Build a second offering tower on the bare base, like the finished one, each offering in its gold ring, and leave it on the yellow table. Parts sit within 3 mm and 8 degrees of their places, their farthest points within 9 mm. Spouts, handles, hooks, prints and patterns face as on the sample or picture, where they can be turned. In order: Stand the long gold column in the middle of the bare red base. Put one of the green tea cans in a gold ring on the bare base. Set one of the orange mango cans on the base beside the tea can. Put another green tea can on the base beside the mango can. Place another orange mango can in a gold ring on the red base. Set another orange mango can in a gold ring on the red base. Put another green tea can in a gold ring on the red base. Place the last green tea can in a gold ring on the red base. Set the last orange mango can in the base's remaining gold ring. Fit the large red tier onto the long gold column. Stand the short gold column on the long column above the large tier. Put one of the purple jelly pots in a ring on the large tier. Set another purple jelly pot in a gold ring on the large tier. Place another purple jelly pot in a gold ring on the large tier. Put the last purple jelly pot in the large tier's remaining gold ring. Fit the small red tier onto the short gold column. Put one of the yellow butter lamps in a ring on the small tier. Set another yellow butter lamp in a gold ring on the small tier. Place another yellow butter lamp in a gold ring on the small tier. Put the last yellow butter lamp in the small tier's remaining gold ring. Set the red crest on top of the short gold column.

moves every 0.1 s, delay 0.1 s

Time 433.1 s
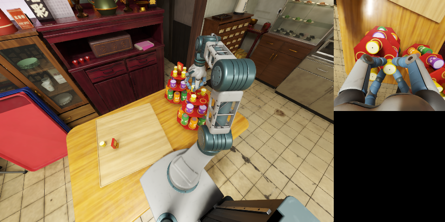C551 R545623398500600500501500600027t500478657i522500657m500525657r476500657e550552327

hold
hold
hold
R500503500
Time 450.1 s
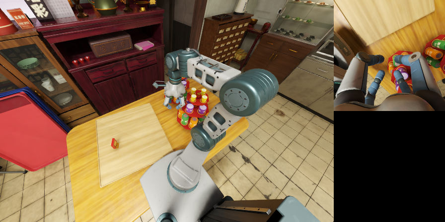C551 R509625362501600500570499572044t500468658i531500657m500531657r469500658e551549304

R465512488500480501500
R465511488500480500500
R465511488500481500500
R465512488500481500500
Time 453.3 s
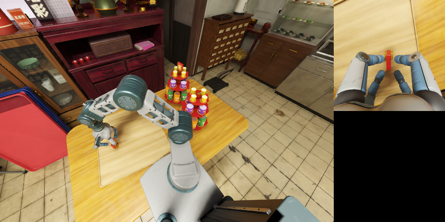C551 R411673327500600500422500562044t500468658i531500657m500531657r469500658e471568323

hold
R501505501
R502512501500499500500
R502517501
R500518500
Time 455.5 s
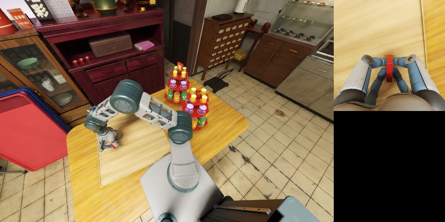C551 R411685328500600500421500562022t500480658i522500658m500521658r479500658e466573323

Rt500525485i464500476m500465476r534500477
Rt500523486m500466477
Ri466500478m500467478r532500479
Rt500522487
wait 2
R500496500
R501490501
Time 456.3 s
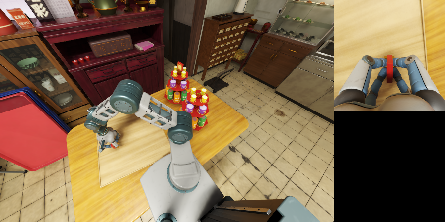C551 R411685328500600500421500562018t500483656i520500657m500519656r482500656e466573323

R502480501
R504471503
R509460506500502500500e524483501
R514453510500503500500e531480502
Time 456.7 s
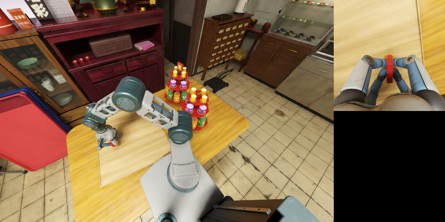C551 R412677328500600500421500562018t500483656i520500657m500519656r482500656e470569323

R521451514500504500500e536479503
R526454517500506499500e536480504
R531458520500508499500e539483504
R535462522500509500500
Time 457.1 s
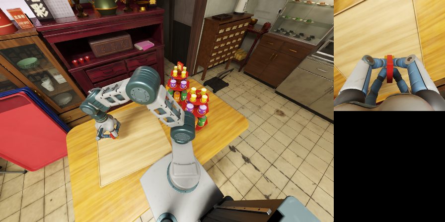C551 R420657334499600500425500566018t500483656i520500657m500519656r482500656e485560324

R539466523500510500500
R540469523500511499500
R542471524500512499500
R543474525499512499500
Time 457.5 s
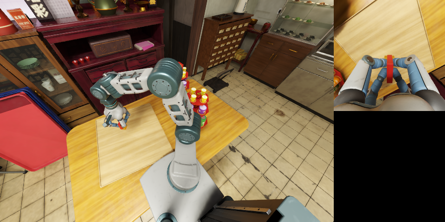C551 R436643343499600500435499576018t500483656i520500657m500519656r482500656e502554325

R545477525499512500500
R546479524500511500500i466500477m501467478r531500480
R547480523500511499500m501467478
R548481523500512499500m501467478
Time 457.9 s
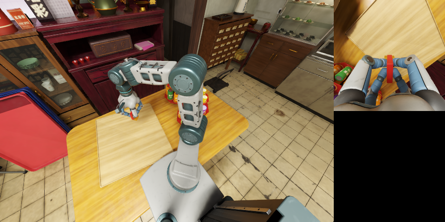C551 R454633353498600500449499586018t500483656i520500656m500519656r482500656e519551324

R548483523500512499500m501467478
R549484523500511500500t500522488m501467478
R549485522500511500500m501467478
R550486521500511499500m501467478
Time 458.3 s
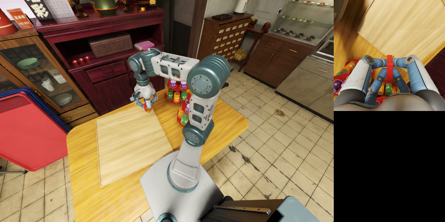C551 R475625363498600500464500593018t500483656i520500656m500519656r482500656e532549320

R550487520500511499500m502467478
R550486520500511500500m502467477
R551486519500512500500m502467477
R551487518501512499500m502467477
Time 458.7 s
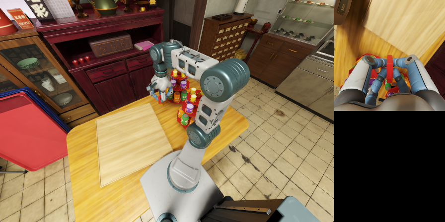C551 R496619372498600500480500598017t500483656i520500656m500519656r482500656e541549315

R552487517500511499500m502467477e514501496
R552487517500511500500m502467477
R553488517500510500500m502467477
R552489516500509499500m502467477
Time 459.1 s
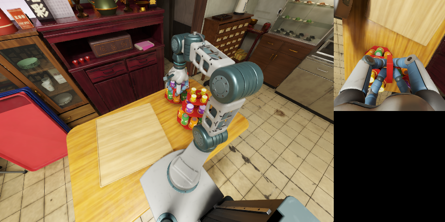C551 R518614380498600500497500600017t500483656i520500656m500519656r482500656e547549313

R552490515500507499500m502467477
R552492513501506500500m502467477
R547495511501504500500i465500476m502467477
R540498509500503500500m502467477
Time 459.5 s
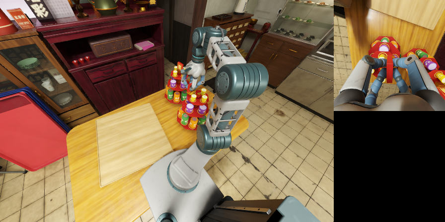C551 R540610386498600501508500600017t500483656i520500656m500519656r482500656e551549315

R526502507m502467477
R514505504m502467477
R505503502m502467477e506501499
Rm502467477
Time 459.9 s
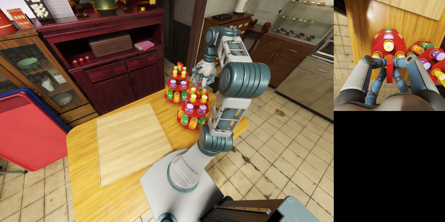C551 R552611389498600500510500599017t500483656i520500656m500519656r482500656e553550317

R500499500m502467477
Rm502467477
Rm502467477
R500502500m503467477
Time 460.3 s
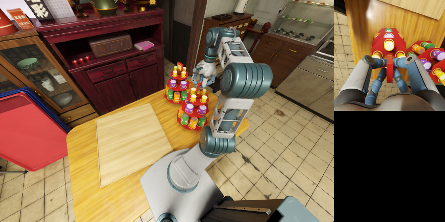C551 R553612389498600501510500599017t500483656i520500656m500519656r482500656e555550317

R500505500500500499500m503467477
R500506500499500499500m503467477
R500505499m503467477
R500505500t501521488m503467477r530500481
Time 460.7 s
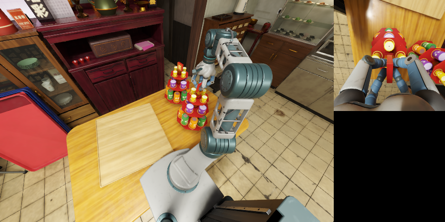C551 R553613389499600500510500599017t500483656i520500656m500519656r482500656e555551317

R499505500t501521488m503467477
R499503500t501521488m503467477
Rt501521488m503467478
R500501500t501521488m503467478
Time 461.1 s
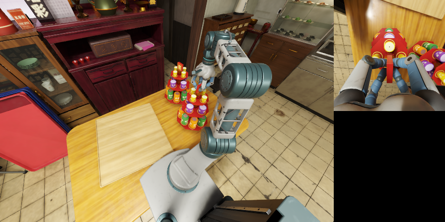C551 R552615389499600500510500599017t500483656i520500656m500519656r482500656e554551317

Rt501521488m503467477
Rt501521488m503467477
R500502500t501521488m503467477
R500505500t501521488m503467478
R500507500t501521488m503467477
R500508500t501521488i465500475m503467477
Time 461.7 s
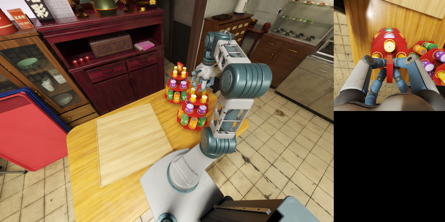C551 R552616389499600500510500599017t500483656i520500656m500519656r482500656e554551317

R500508500t501521488m503467477
R500508500t501521488m503467477
R500507500t501521488i465500476m503467477
R499506500t501521488m503467477
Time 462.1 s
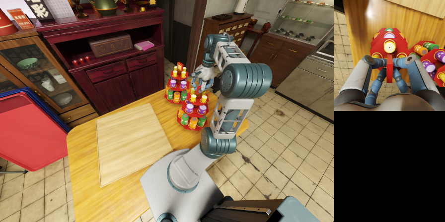C551 R553618389499600500510500599017t500483656i519500656m500519656r482500656e554551317

R499504500t501521488m503467477
R500502500t501521488m503467477
R500500500t501521488m503467477
Rt501521488m503467477
Rt501521488m503467477
Rt501521488m503467477
Rt501521488m503467477
Rt501521488m503467477
Rt500511495i481500490m502482490r516500492
Rt500499500i499500500m500499500r501500500
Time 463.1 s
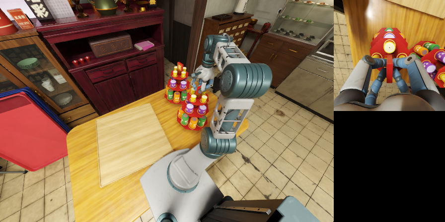C551 R553618389499600500510500599018t500482657i520500657m500520656r481500656e554551317

Rt500498500i502500500m500502500r498500500
Rt500496500i504500500m500504500r496500500
Rt500490500i509500500m500509500r491500500
Rt500488500i510500500m500511500r489500500
Rt500491500i507500500m500507500
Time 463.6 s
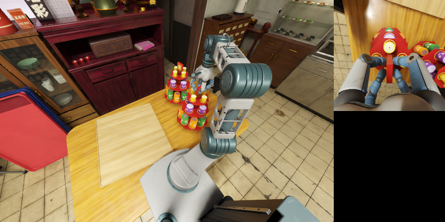C551 R552618389499600500510500599033t500474657i527500657m500526657r475500657e554551317

Rt500497500i502500500r496500500
Rm500500501r500500501
hold
Rt500501501
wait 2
R498500499t500494500i506500501m500506500r494500500
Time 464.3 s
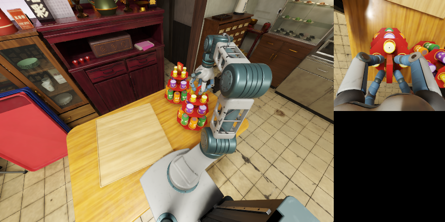C551 R552618389499600500510500599042t500469658i531500657m500531658r470500658e554551317

R496499497t500482500i518500501m500518500r482500500
R492498495t500475500i526500501m500525500r474500500
R488498492i521500500
R480498487i512500499
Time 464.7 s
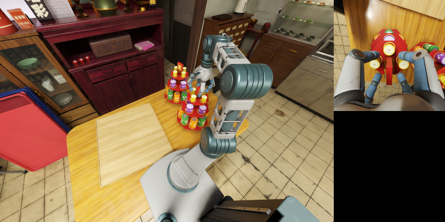C551 R550618388499600500510500599081t500449658i549500658m500549658r451500658e554550316

R473496483
R467495481
R463496481
R461497483
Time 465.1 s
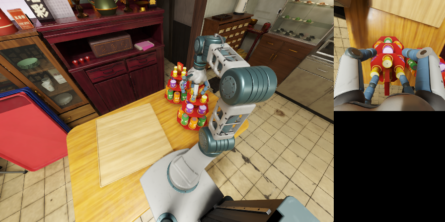C551 R538616380499600500510500599094t500443658i557500657m500556658r443500658e552549310

R460496486
R459496490
R458497493
R457498496500500500500
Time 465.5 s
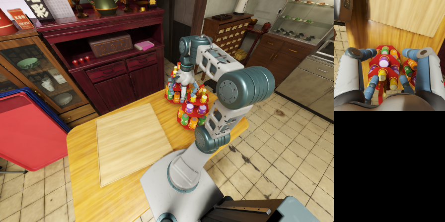C551 R521615375499600500510500599094t500443658i557500657m500556658r443500658e550549308

R457498499
R458498502
R459499505
R462500508500500500500
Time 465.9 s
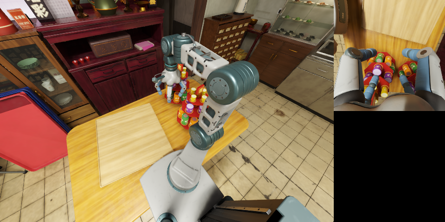C551 R504614375500600500510500599094t500443658i557500657m500556658r443500658e544549313

R466500509
R476500507
R485500505
hold
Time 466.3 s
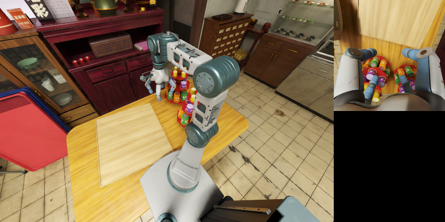C551 R491614377500600500511500599094t500443658i557500657m500556658r443500658e536549320

R498500501
hold
hold
R498497498e502502502
R494494496500499500500
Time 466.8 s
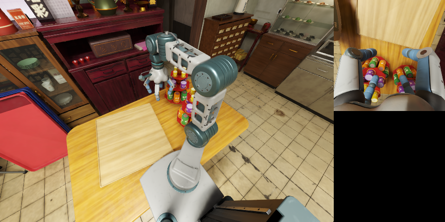C551 R490614378500600500511500599094t500443658i557500657m500556658r443500658e535549321

R487493492500497500500
R477493486500495500500
R466495480500493500500
R458495475500490500500
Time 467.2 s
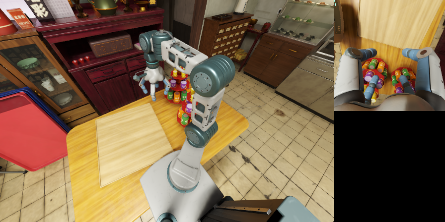C551 R483611373500600500506500600094t500443658i557500657m500556658r443500658e534550321

R454497472500488500500
R453498471500488500500
R453499471500488500500
R453500472499489500500
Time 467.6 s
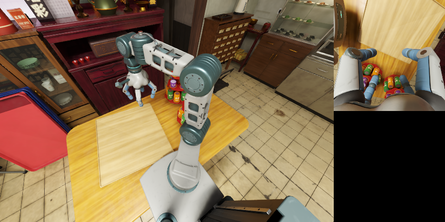C551 R464610362500600500489500599094t500443658i557500657m500556658r443500658e526550322

R453501472499488500500
R454501472500488500500
R454502472500489501500
R454503472500490501500
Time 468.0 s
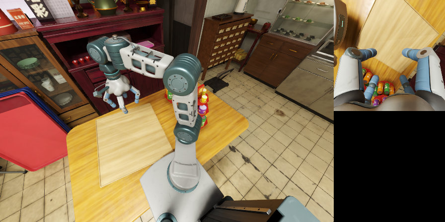C551 R444610349501600500472500596094t500443658i557500657m500556658r443500658e513550324

R460505476500492500500
R467507480500494500500
R478507486
R488507493
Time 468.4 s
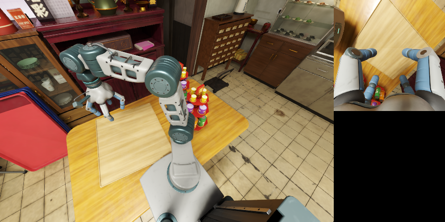C551 R429612340501600500462501593094t500443658i557500657m500556658r443500658e499552324

R495504497
hold
hold
R501500501
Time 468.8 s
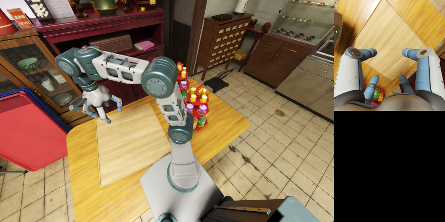C551 R426614338500600500462500593094t500443658i557500657m500556658r443500658e496553323

hold
hold
hold
hold
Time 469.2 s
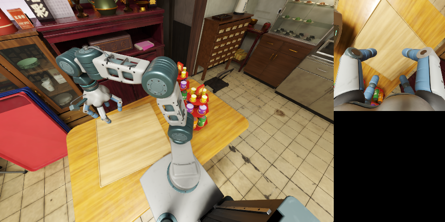C551 R426614339500600500462500593094t500443658i557500657m500556658r443500658e497553324

hold
hold
hold
hold
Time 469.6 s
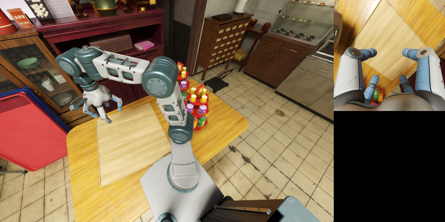C551 R426614339500600500462500593094t500443658i557500657m500556658r443500658e497553324

hold
hold
hold
hold
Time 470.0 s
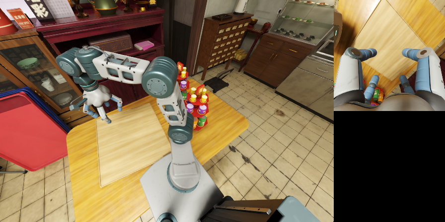C551 R426614339500600500462500593094t500443658i557500657m500556658r443500658e497553324

done
